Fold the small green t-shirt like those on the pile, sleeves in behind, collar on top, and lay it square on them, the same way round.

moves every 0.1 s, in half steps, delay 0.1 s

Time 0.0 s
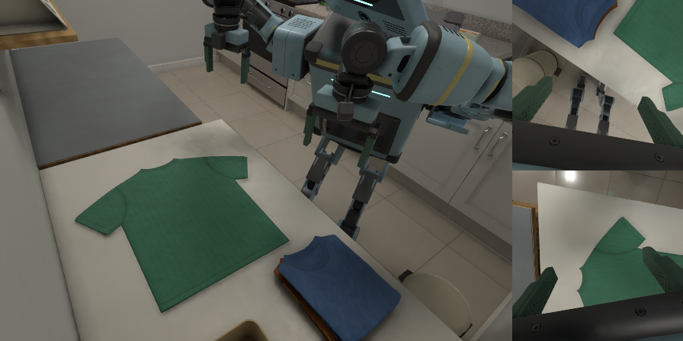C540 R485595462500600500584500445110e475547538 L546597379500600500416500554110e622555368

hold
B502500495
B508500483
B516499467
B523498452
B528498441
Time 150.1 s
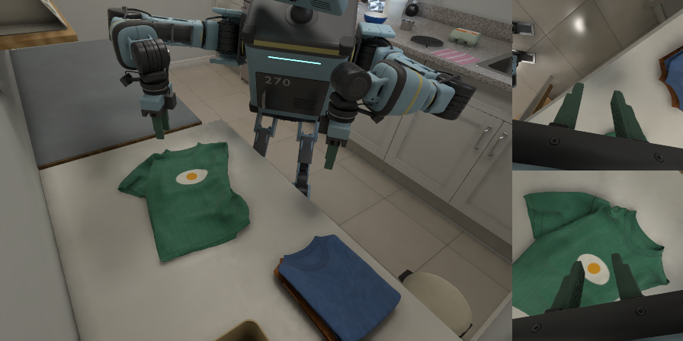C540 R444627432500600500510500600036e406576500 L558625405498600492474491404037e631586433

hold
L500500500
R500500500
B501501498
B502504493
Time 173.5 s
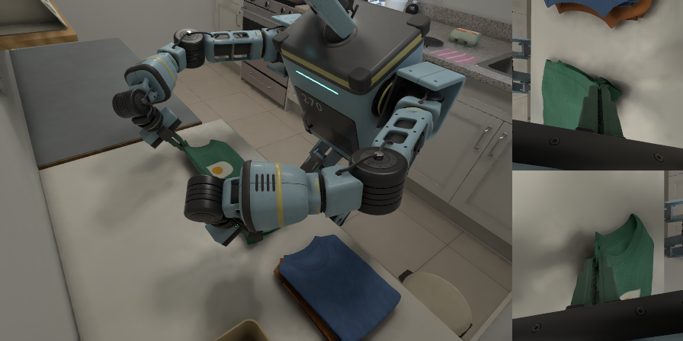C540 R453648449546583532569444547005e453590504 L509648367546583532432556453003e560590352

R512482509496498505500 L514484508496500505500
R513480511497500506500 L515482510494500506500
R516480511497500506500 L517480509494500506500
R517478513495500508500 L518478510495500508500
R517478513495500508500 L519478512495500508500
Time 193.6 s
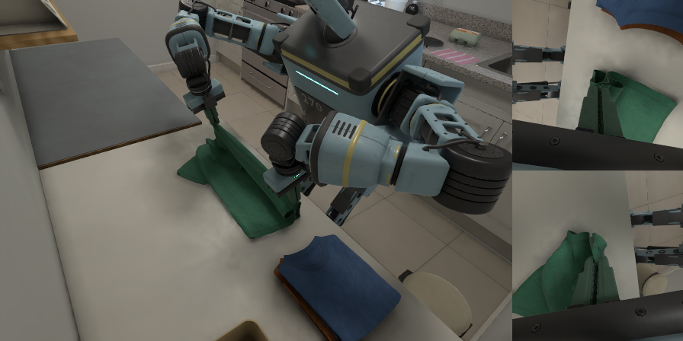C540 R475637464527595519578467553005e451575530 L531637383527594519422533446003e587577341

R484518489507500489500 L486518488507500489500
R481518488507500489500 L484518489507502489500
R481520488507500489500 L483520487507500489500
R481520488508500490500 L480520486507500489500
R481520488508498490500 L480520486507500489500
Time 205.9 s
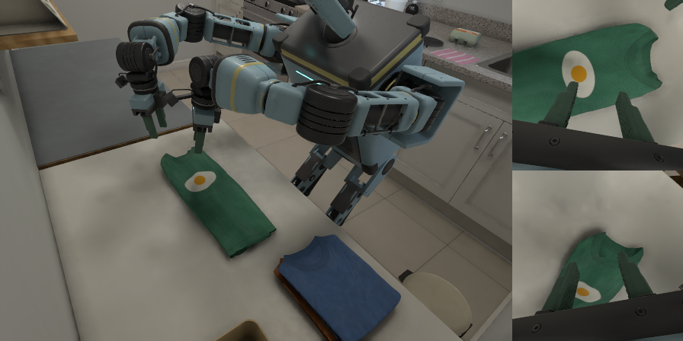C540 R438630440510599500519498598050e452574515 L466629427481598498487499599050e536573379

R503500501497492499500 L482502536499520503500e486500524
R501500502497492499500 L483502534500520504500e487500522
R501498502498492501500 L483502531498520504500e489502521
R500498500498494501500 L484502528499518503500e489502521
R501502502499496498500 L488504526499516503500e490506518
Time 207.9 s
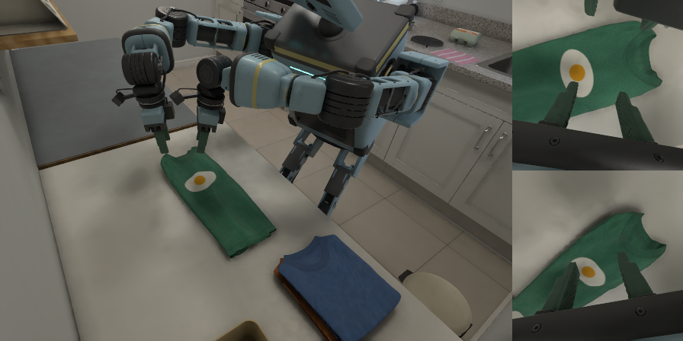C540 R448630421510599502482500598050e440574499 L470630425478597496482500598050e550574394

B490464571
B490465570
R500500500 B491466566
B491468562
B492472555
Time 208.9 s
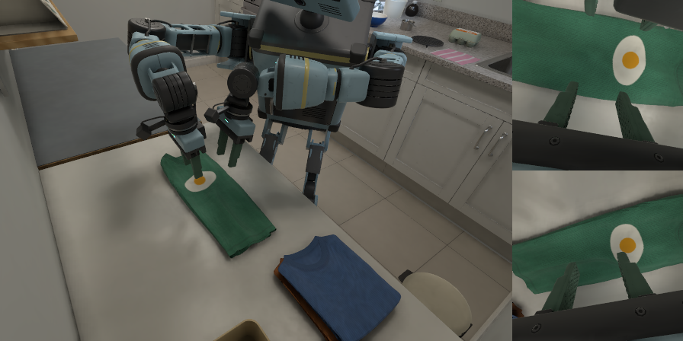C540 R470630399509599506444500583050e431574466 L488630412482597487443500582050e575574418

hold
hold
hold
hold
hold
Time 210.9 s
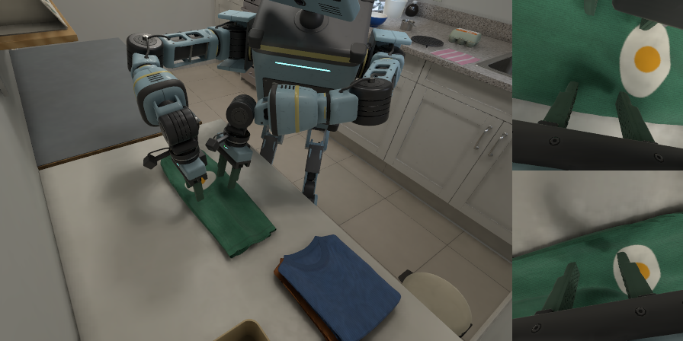C540 R469653401509599506443500582050e429585465 L487653413482597487443500582050e574586418

R500526500 L501524502
R500522500 L501520502
R500512500 L500512500500502500500
hold
hold
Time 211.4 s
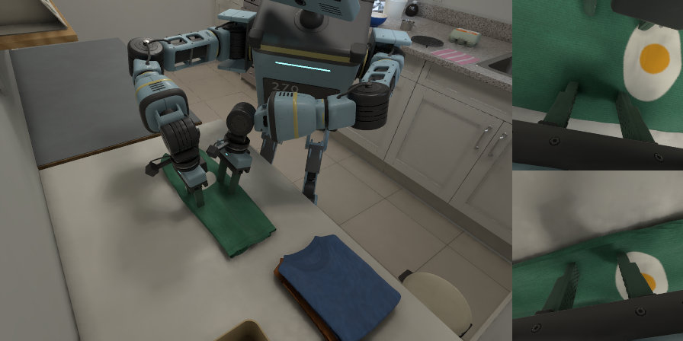C540 R469657401509599506443500582050e429587465 L487657413482597487443500582050e573588418

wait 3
R500504500500502500497 L500506500500500500497
hold
R500504500500500500497 L500506500500500500497
hold
R499504498500500500497 L502506499502500499497
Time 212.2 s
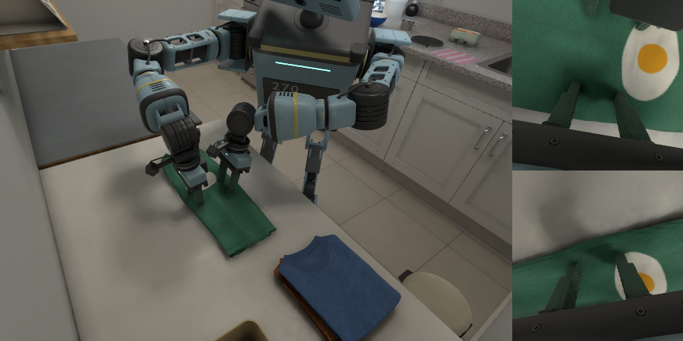C540 R469658401509599506443500582045e429587465 L487657414481597487443500582045e573589418

hold
R500504500500500500497 L501506497500500500497
hold
R500504500500500500497 L500506500500500500497
hold
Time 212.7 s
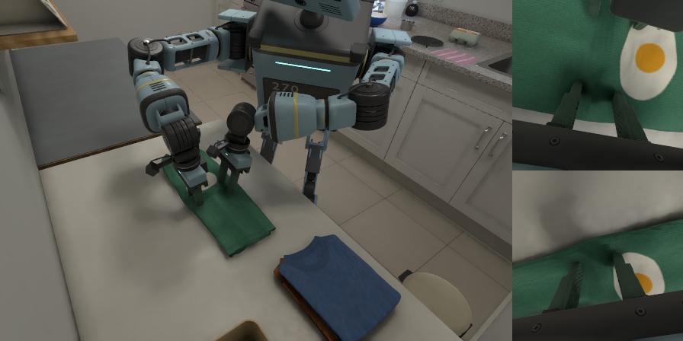C540 R469658401508599506443500582040e429587465 L487657414481597487443500582040e574589418

R499504498500500500497 L502506499501500497497
hold
R500504500500500500497 L499506498500500500497
hold
R500504500502500499497 L502506499500500500497
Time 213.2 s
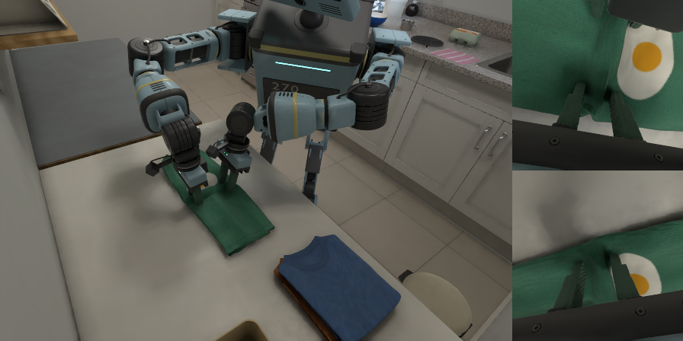C540 R469658401508600506443500582032e429587465 L487657414481597487443500583032e573589418

hold
R499504498500500500497 L502506499500500500497
hold
R498504501500500500497 L502506499501500497497
hold
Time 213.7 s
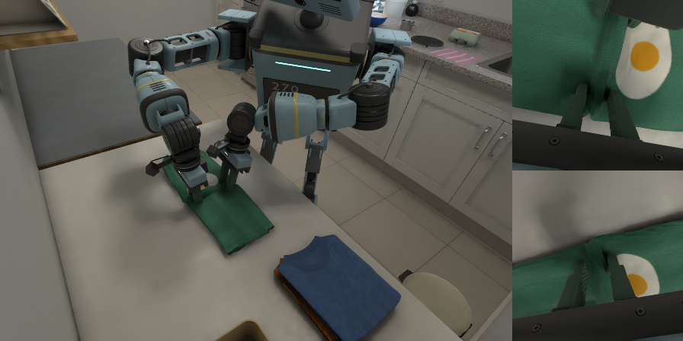C540 R469658401508599506443500582024e429587465 L487657414481597487444500583025e573589418

R500504500500500500497 L500506500500500500497
hold
R500504500500500500497 L501506497500498500497
hold
R499504498502500499497 L500506500502500499497
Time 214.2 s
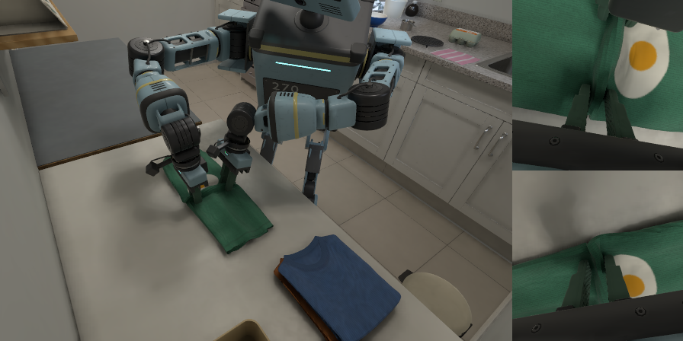C540 R469658401508600506443500582019e429587465 L487657414481597487443500582021e574589418

hold
R500504500500500500497 L502506499500500500497
hold
R498506501500500500497 L500506500499500498497
hold
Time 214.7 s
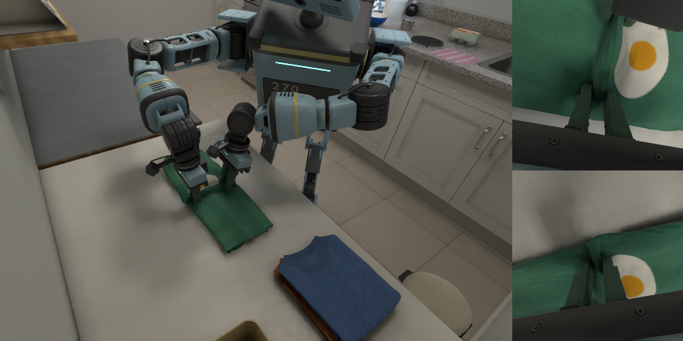C540 R469657401508599506443500582015e429587465 L487657414481597487443499582017e574589418

R500504500502500499497 L501506497502500499497
hold
R500506500500500500497 L502506499500500500497
hold
hold
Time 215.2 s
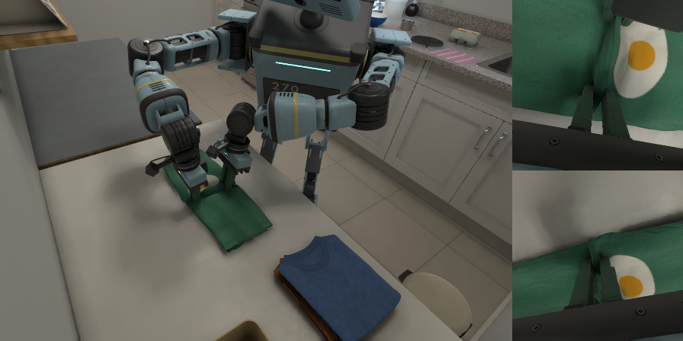C540 R469658401509599506443500582009e429587465 L487657414481597487443500582013e574589418

L500506500500500500497
hold
hold
L501506497501500497500
R500504500500500500497 L501506497501500497497
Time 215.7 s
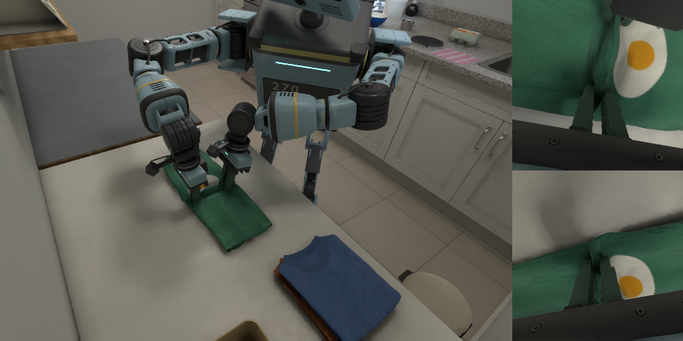C540 R469658401509599506443500582009e429587465 L487657414481597487443500582011e574589418

R500500500 L502502499500500500497
R499492498 L502494499500500500497
R499482498 L499484498
R500474500 L499476498
R501472502e499478503 L500470500
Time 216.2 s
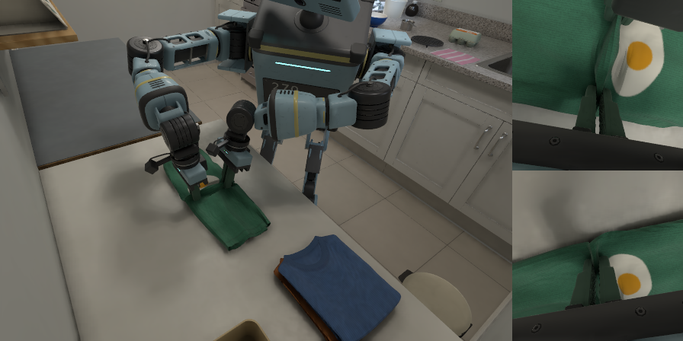C540 R469654401509599505443500582007e429586465 L487654413481597487443500582007e574587418

R500470500 L501468502500500500497
R500468500 L500468500
R500468500 L500468500500500500504
R499470498 L500470500
R500472500 L500472500
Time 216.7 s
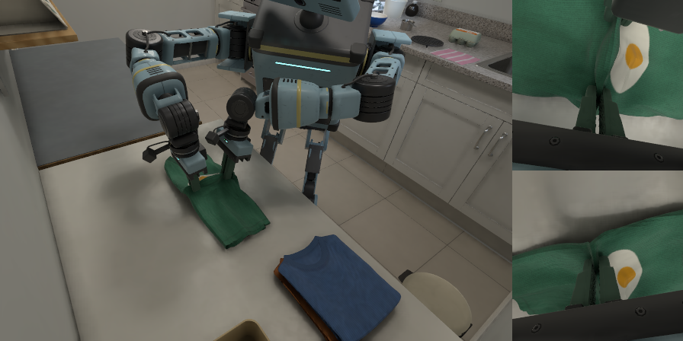C540 R469646401508599505443500582007e428581466 L487646414481597487443500582006e574583418

R500474500 L500474500
R500478500 L500478500
R500486500 L500486500
hold
hold
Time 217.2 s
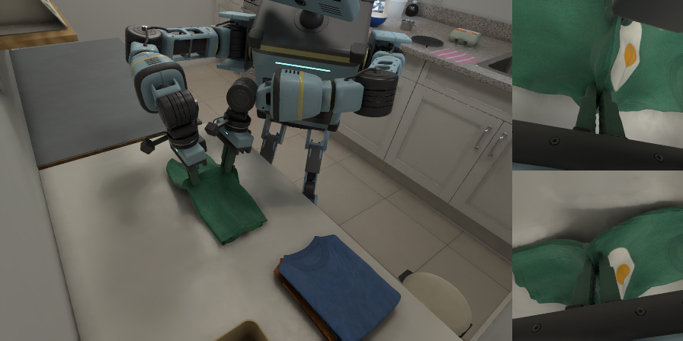C540 R469641401508599506443500582007e428579466 L487640413481597487443500582006e575580418

hold
L500500500
R500498500502500499497 L500496500
R500488500503500501504 L500488500
R500478500 L500480500503500501500
R500474500501500502500 L500474500504500502500
R500472500503500501500 L500472500
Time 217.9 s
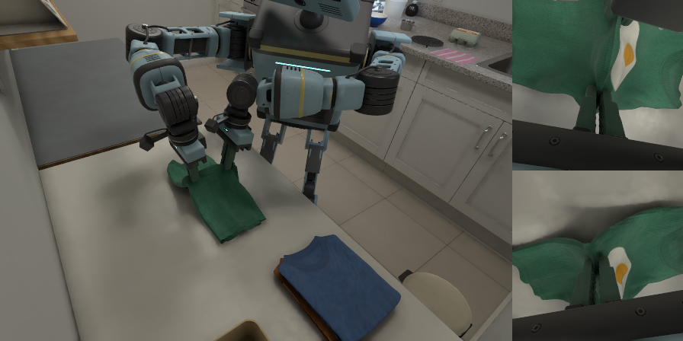C540 R469637401508599507443499582007e429577466 L487636413481597489443498582006e575578418

R500470500504500502500 L500470500503500501500
R500468500 L500468500504500502500
R502464499504500502500 L502466499
R502462499504500502500 L502464499504500502500
R502462499504500502500 L501462497
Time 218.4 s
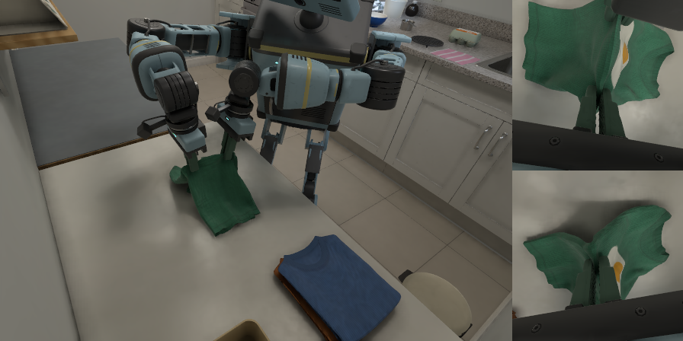C540 R469629401506599510443495582007e431574465 L488628413479597491443496582006e576575418

R501460497504500502500 L501460497504500502500
R503460498504500502500 L502460499505500504500e505478501
R505460497505500504500 L504460495505500504500
R506458494505500504500 L506458494505500504500
R508460493506500503500 L508458493505500504500
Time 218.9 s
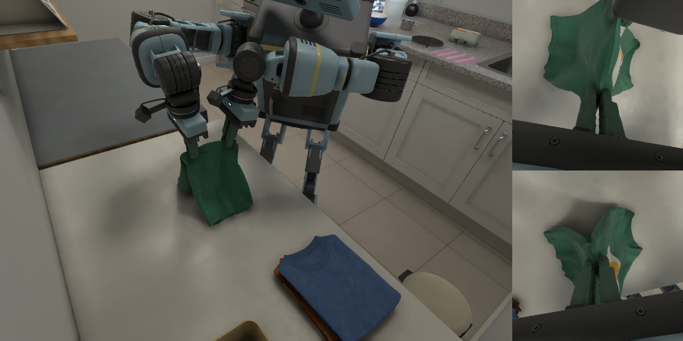C540 R470616400503599514443490582007e436567462 L488616412476597495444490582006e579570418

R509458492506500503500 L509458492506500503500
R511458491505500504500 L511460491506500503500
R511460491505500504500 L510458489505500504500
R511462491505500504500e536476486 L510460489505500504500
R513462490505500504500e541470487 L511462491505500504500
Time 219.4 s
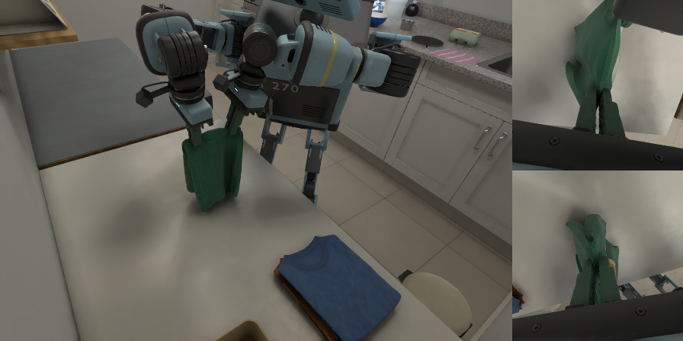C540 R473605397499598519444484581007e445562458 L491604410472596500444484581006e582566418

R513464490505500504500e544468488 L513466490505500504500
R513466490505500504500e541478487 L513466490506500503500
R513468490505500504500e542486484 L513468490506500503500
R513472490505500504500e544486488 L512470493
R512472493504500502500e544482488 L514472492504500502500
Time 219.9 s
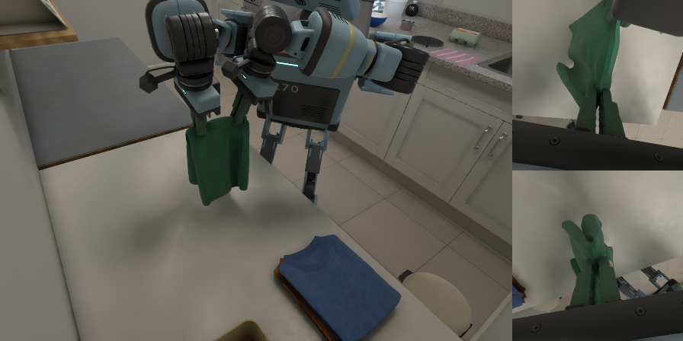C540 R476596394496597524445478580007e457556454 L495595407470595505445478580006e584564418

R512472493504500502500 L514474492504500502500
R511478491504500502500 L511478491504500502500
R511482491504500502500e542494489 L509480492502500503500
R509486495e534488494 L508484493502500503500
R505490497501500502500e523490500
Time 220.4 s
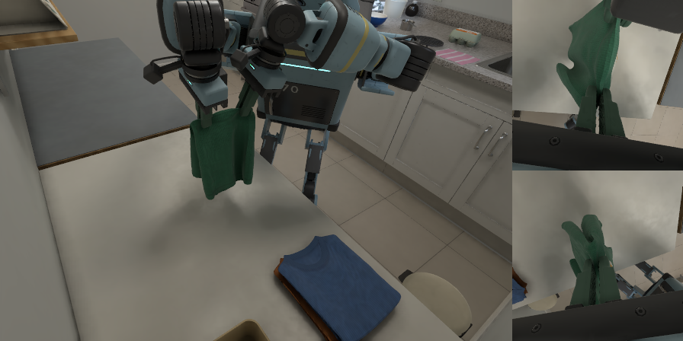C540 R479590392494596527445474580007e467553452 L498589405467594508445474580006e587562418

Re510498501
hold
R498500501
hold
hold
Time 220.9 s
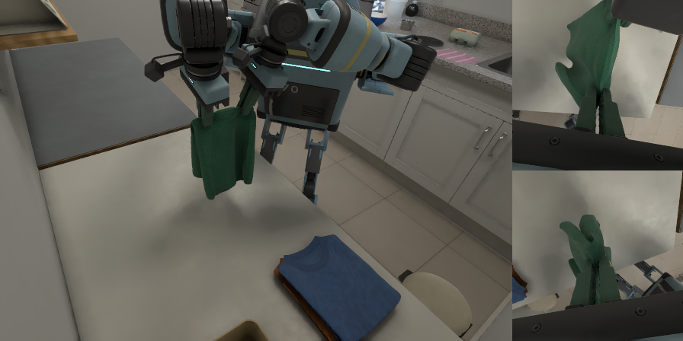C540 R479590392494596527445474579007e468553452 L498589405467594508445474580006e587562418

hold
hold
hold
hold
hold
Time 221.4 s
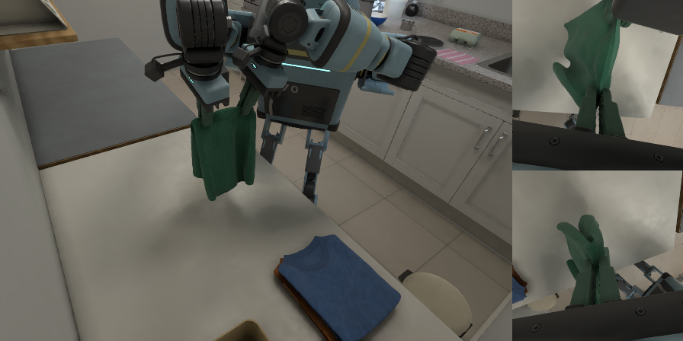C540 R479590392494596527445474579007e468553452 L498589405467594508446474580006e587562418

hold
hold
hold
hold
hold
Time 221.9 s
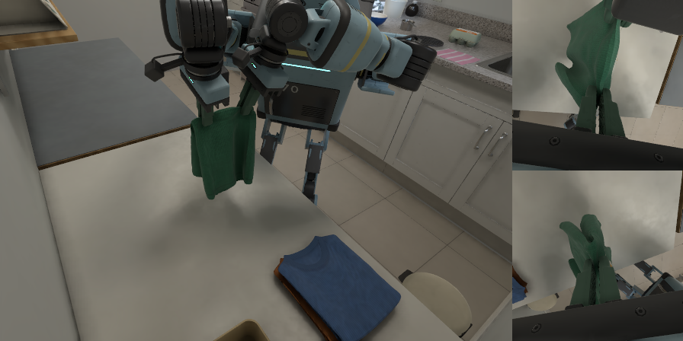C540 R479590392494596527445474579007e468553452 L498589405467594508446474580006e587562418

hold
hold
hold
hold
hold
